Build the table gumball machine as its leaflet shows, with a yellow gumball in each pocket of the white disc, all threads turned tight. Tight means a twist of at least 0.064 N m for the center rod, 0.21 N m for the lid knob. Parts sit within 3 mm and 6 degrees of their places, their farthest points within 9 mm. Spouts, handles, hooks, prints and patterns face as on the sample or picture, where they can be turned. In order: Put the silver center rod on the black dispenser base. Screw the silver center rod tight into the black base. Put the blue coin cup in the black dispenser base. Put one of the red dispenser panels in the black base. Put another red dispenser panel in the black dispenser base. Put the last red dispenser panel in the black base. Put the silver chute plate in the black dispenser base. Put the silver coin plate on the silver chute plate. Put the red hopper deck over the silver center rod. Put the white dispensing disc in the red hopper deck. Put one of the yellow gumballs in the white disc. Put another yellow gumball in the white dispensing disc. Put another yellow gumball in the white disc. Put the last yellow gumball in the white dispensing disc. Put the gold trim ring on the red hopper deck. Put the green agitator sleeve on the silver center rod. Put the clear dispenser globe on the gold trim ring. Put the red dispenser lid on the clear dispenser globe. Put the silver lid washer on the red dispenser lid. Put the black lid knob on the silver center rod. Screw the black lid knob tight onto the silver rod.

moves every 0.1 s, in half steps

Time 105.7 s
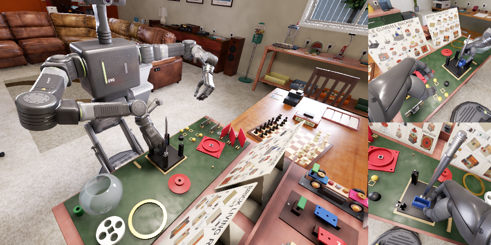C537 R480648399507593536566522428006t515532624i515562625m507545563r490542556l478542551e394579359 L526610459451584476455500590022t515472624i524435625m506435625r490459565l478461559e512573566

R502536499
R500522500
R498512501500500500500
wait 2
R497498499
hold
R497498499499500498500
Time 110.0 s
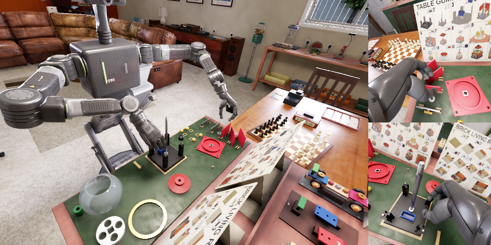C537 R481635388521595525571503430015t515526624i515568626m506544572r490541566l479539559e386575356 L567632441490594468403497524030t515475624i524431625m506431625r490459565l478461559e525571539

R434438446509494490500 L552532474508464494500e515502427
R416442444509494490500m500499501 L547534478508468494500
R409444443509494490500 L537530480506474493500
R404448443509494490500m500499501 L525530487505482496500
R402448444509494490500 L518526492503488497500
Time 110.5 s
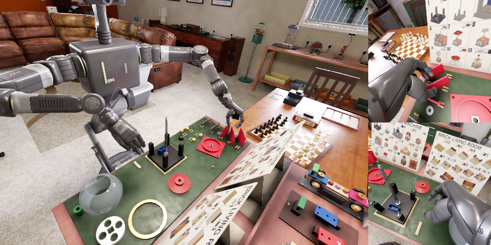C537 R461621374527590533575502433015t515526624i515568626m506543574r490541566l479539559e355570356 L578640436499596472400500502030t515475624i524431625m506431625r490459565l478461559e528573524

R401452444509496490500 L510518498
R399458447509494490500 L502514499
R401466451508494492500 L500506500500498500500
R405472451508494492500
R418478459506496493500
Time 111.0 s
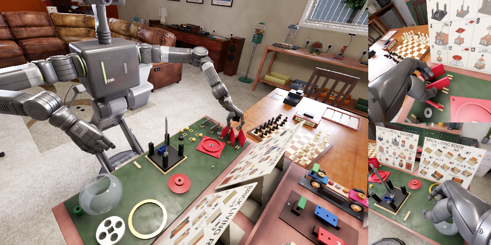C537 R439613362532586539577501436014t515526624i515568626m506543574r490541566l479539559e326573367 L579643436501596473400500500030t515475624i524431625m506431625r490459565l478461559e528575521

R431484466504496494500 L499498503
R452488479503496497500
R469492487503498497500
R485496495
R493498499
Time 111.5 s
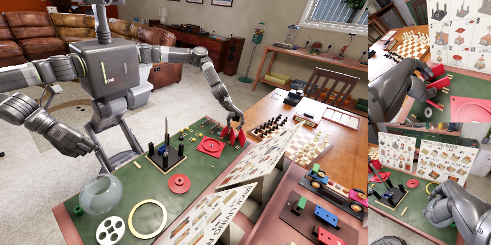C537 R428610357535583543578499437014t515526624i515568626m506543574r490541566l479539559e317574374 L579643436501596473400500500030t515475624i524431625m506431625r490459565l478461559e528575521

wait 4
R501498502
L502498504
R502498504
hold
hold
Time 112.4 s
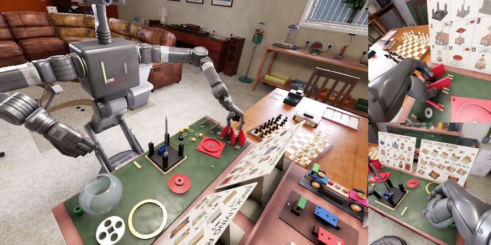C537 R428610357535584543578499438014t515526624i515568626m506543574r490541566l479539559e317574373 L579643436501596473400500500030t515475624i524431625m506431625r490459565l478461559e528575521

hold
L500504500t500498500i500502500m500503500
L500512500t500496500i500504500m500505500
L500524500m500505500
L499530503t500496500i500504500m500505500
